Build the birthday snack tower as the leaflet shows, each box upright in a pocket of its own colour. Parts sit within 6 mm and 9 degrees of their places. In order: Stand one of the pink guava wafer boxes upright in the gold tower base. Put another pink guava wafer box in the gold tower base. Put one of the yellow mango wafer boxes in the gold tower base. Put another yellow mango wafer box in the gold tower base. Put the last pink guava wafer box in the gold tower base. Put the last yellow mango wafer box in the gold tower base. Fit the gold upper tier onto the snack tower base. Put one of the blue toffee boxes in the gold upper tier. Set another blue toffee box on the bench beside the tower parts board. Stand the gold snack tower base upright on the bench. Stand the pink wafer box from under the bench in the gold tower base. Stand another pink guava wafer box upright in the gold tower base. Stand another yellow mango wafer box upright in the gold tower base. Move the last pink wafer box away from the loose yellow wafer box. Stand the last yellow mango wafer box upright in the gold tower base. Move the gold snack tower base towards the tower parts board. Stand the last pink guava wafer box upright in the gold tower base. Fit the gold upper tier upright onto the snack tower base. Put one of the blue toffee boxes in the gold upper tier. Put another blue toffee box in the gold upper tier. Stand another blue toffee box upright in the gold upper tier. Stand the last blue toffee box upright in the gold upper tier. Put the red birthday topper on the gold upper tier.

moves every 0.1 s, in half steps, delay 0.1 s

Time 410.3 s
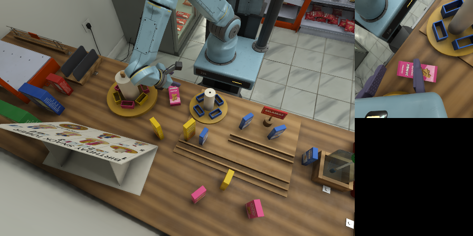C561 R487670385564572527538501407063e494577417

R495496498499538498500
R496498500501536497500
R495498498501534497500
R493498499499536498500
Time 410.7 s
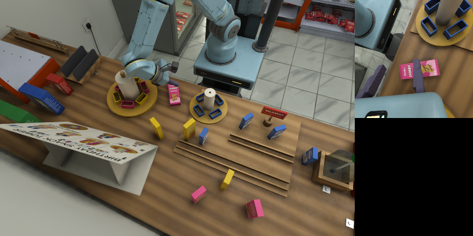C561 R486669384570571508510501401063e493576420

R494498501498536496500
R493498499498536496500
R493498499501536497500
R493498499501536497500
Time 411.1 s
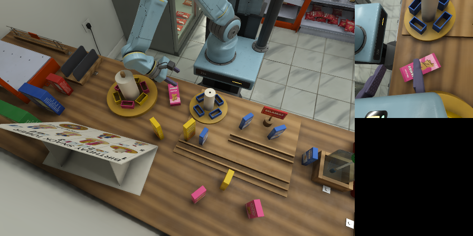C561 R485669384571570488483500401063e494574424

R493500499499536498500
R491500500498536496500
R491500500498536496500
R491502500498536496500
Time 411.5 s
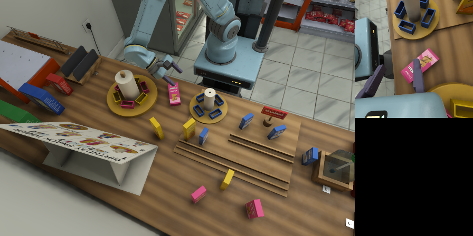C561 R483669384566568469457501410063e495572427

R491502500497536499500
R491502500497536499500
R491502500499536498500
R489502501498538496500
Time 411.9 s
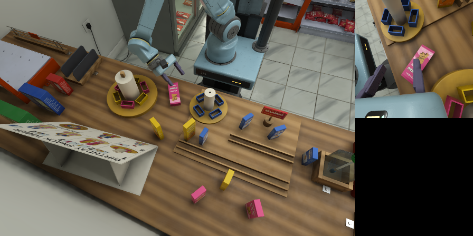C561 R481669384556566451434500425063e497570430

R489502501496536497500
R490502503497536499500
R491502500497536499500
R490502503497536499500
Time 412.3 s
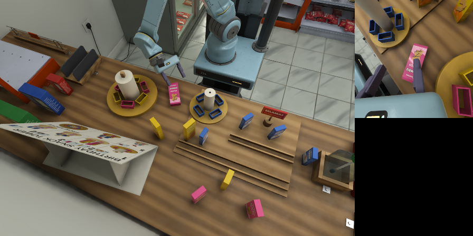C561 R479669384541565436416500446063e499568432

R489504501497536499500
R489504501497536499500
R488504504497536499500
R489504505497532499500
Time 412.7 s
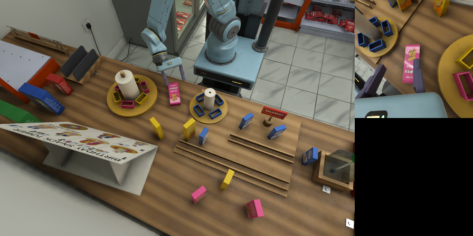C561 R476670384523563426404500471063e502567434

R489506505497526499500
R491508504497518499500
R492508506498510501500
R494508505
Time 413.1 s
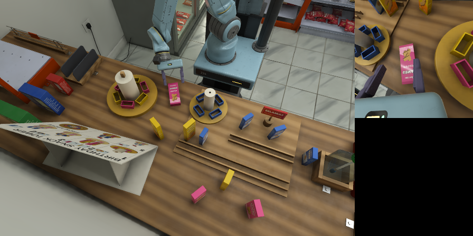C561 R474672385510561422401500488063e503566434

R496504504
hold
hold
hold
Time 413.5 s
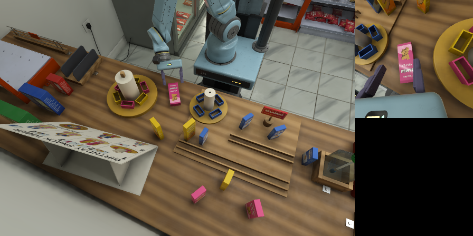C561 R473672386509561422401500488063e502567434

R500508500
R502518499
R503530501e467516492
R503538501500498500500e459522489
R503540501e460526482
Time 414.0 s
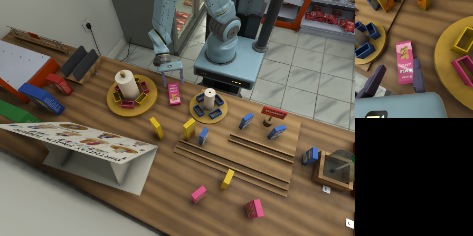C561 R474676386509561422401500488063e498569433

R504538500e466528481
R505530502
R505520502
R504510500
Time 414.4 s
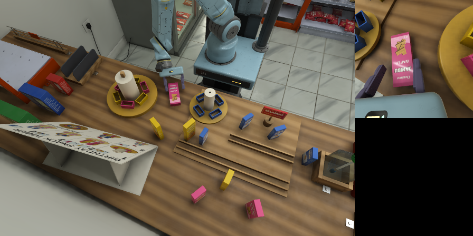C561 R474684386510561422401500487063e491574429

R502506499
hold
hold
R500500500499500498460
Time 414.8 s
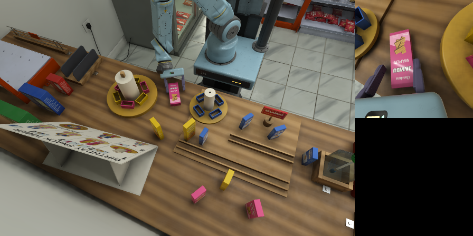C561 R475686386510561422401499487063e489575428

R500500500499500498460
R500500500500500500460
R500500500500500500460
R500500500500500500460
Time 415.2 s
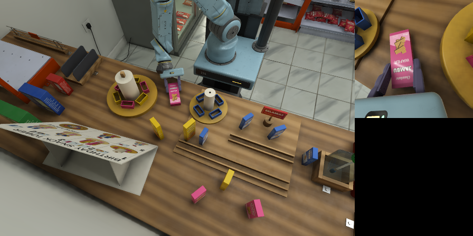C561 R475686386510561422401500487044e489575429

R500500500500500500490
R500500500500500500490
R500500500500500500490
hold
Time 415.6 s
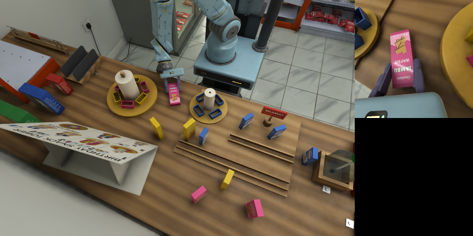C561 R475686386510561421401500487043e489575429

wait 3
R500486500
R500470500
R501450502
R496440502
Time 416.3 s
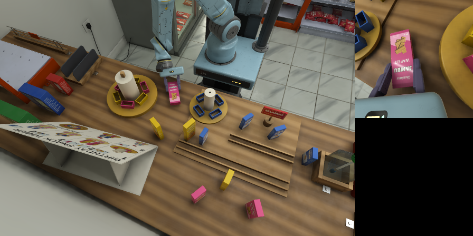C561 R475682386510561421401500487043e492573430

R486440507505500502500
R472448516510500502500
R455450531514500502500
R445454543521502503500
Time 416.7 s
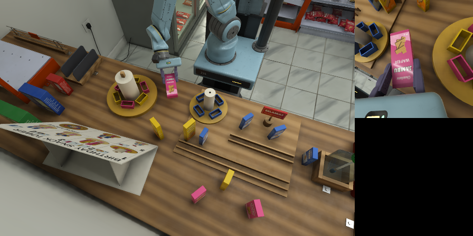C561 R472670388510564424401500487043e504565437

R449464541526510503500
R459474534525522501500
R470482526522528500500
R476486523522530500500
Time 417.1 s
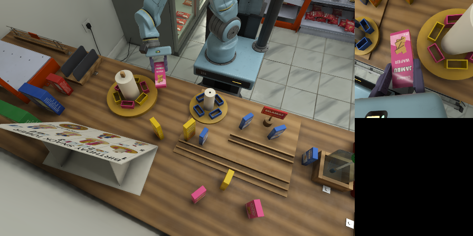C561 R462662397504576435400501494043e512561442

R480490519521530501500
R482490518520530499500
R482488518521530496500
R482490518521530496500
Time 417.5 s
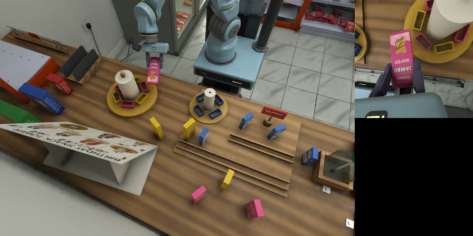C561 R457659401491586449401500517043e519559444

R482490518520530495500
R482490518519530493500
R482490518519530493500
R482490518518530491500
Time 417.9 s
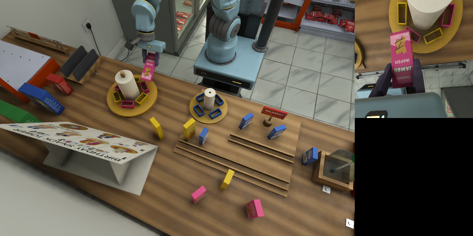C561 R453657405485593465408500538043e521559443

R482488518518530491500
R482490518520532490500
R483490515517532489500
R483490515516530488500
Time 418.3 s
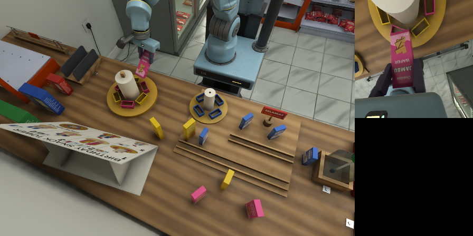C561 R449655410486597482419498558043e521560439

R483490515515530486500
R482490513513530487500
R481490512513532487500
R481492512513532485500
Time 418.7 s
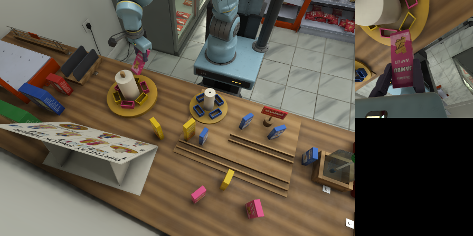C561 R445652413493600496434498575043e518562433

R481492507513530485500
R479492508512530483500
R480492505510530484500
R479494504509530482500
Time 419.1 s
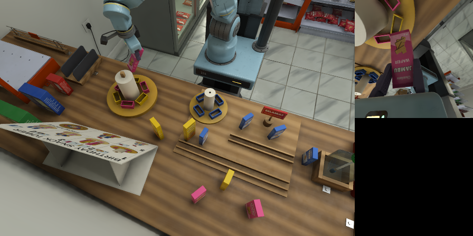C561 R441650415505600506453497588043e512566426

R480492501509530482500
R479494497507530483500
R480496496506530481500
R481498494505532479500
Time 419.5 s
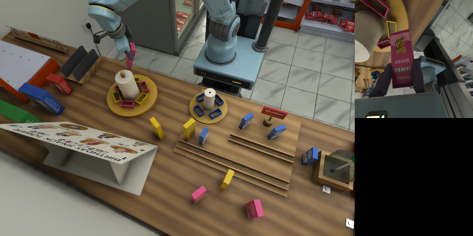C561 R437649415519598509474496596043e503571419

R481498489504530480500
R481498489502530481500
R481500489502530481500
R482500487502532481500
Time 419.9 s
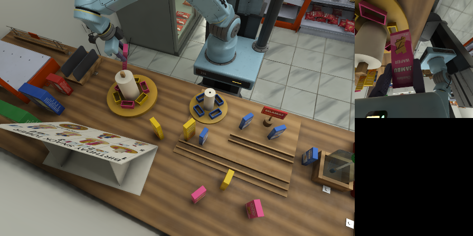C561 R433648413535593506496495600043e493578415

R483500484499530480500
R483502484499530480500
R483504484496530479500
R486504480495530480500
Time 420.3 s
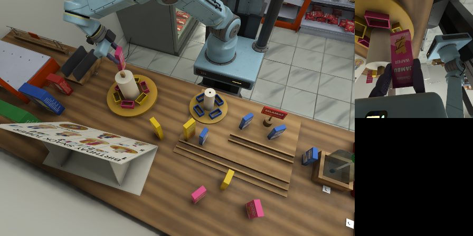C561 R429648409549587497519493598043e483585415

R487504482495530480500
R486506480495530480500
R483508479493530481500
R484510477491530482500
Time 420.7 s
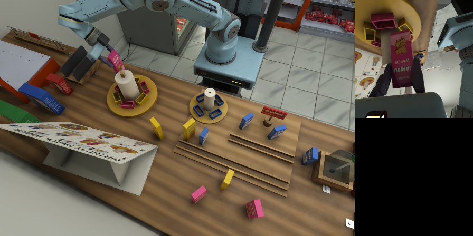C561 R425649405559579481539492592043e475592417

R483518475492528484500
R484524477493522486500
R487530482496514491500
R491530491
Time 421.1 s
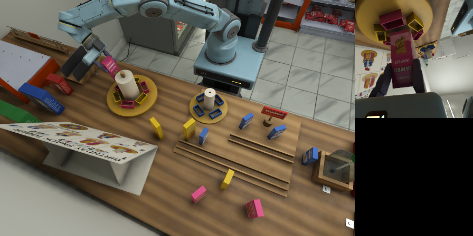C561 R422653400563570465556492582043e469598417

R498522496498502501500
R500514500
R500506500500500500500
hold
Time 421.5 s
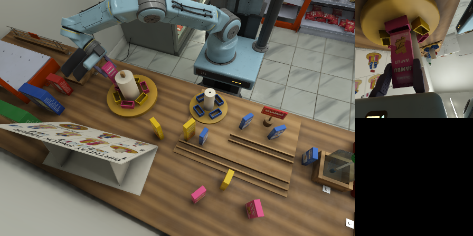C561 R421658399562568462558492581043e468601416

hold
R504502498
R505502497
R503506496
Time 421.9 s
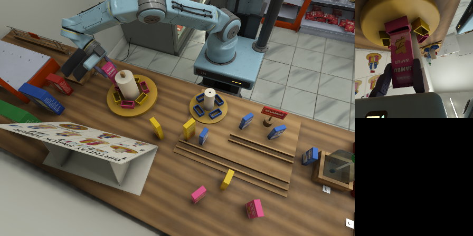C561 R421658398562568462558492581043e468601415

R500508500
R498508501
R497506499
R495504498
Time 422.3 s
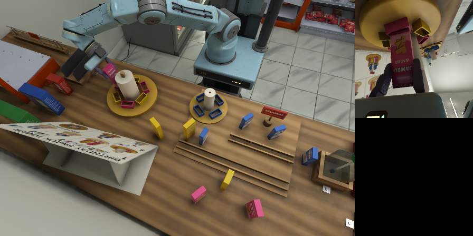C561 R421659398562568462558492581043e468602414

R495506498
R502510499503500505500
R511512499503500514500e524488477
R514516497503500519500
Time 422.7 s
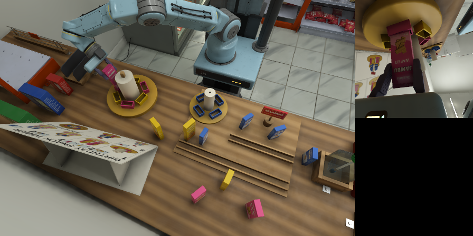C561 R421661398561569462558492581043e468603413

R514518497504500521500
R510518497504500516500
R506512499503500510500
R503510501
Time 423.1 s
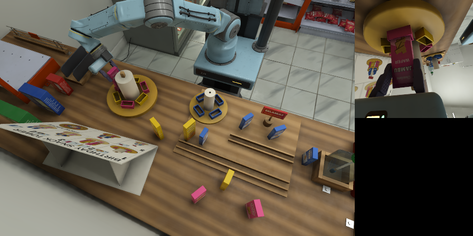C561 R424664397551578464559499581043e475600406

hold
R500504500
hold
R500504500500500500500
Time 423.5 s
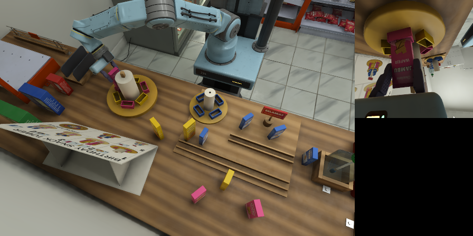C561 R424665398550579464559500581043e475600405

hold
hold
R500502500500500500510
R500500500500500500507
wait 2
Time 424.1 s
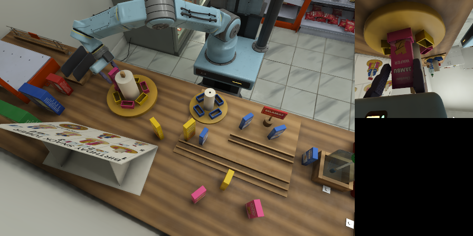C561 R424665398549579464559500581052e475600405

hold
hold
hold
R496488504
R490474512
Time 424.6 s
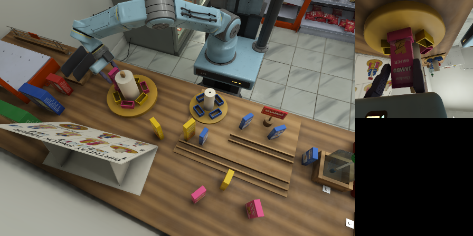C561 R424665398550579464559500581050e476600405

R480454519
R473438522
R473436522
R478444518
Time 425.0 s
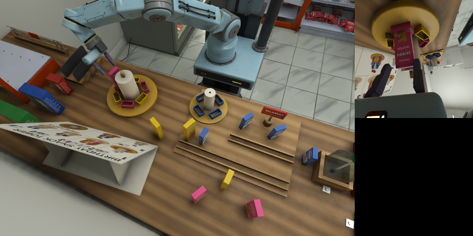C561 R419654402549579464559500581050e474597411

R496458497
R515464477501498502500
R537472453502492504500
R548476440505486506486
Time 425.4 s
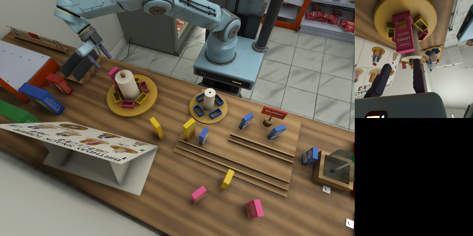C561 R420645400549580465558500581050e474593415

R557480434507480510500
R556486437506474513500
R550490444507470514500
R544490449508470516500
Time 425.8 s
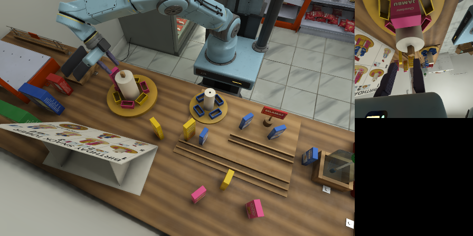C561 R432641386548585477544500590036e486589407

R543492447506468517500
R541496448505468515500e553496463
R542498450504470516500e555498462
R542498450504470516500
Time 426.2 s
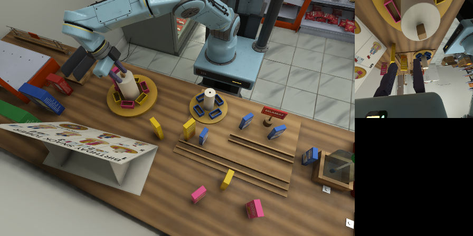C561 R441640375541591491522500598036e498586399

R544496449502468517500
R539498449502470517500
R541500448500470518500
R542500450500470518500
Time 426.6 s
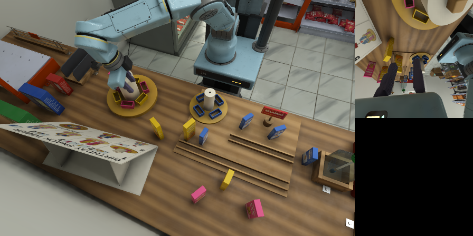C561 R450639364529596501498500600036e510585394

R544500449498468519500
R543502447497468517500
R543504447496470515500
R543504447495470516500
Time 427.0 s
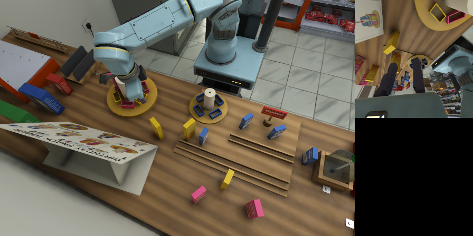C561 R460640352516599505475499597036e521584391

R545504446493470517500
R547504446493470517500
R547504446492470515500
R548506447492468515500
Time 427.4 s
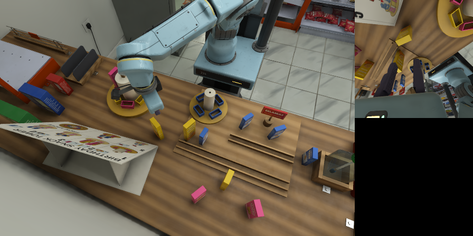C561 R469641341502600502453499588036e532583389

R546506448489470514500
R548506445489470514500
R549506446489470514500
R551508446487468513500
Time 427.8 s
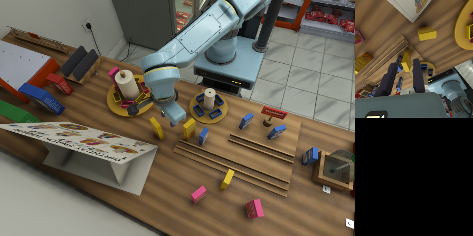C561 R480642329492599494434499575036e541583389

R549506446486470512500
R551506446486470512500
R553508445486470512500
R555508444483470511500
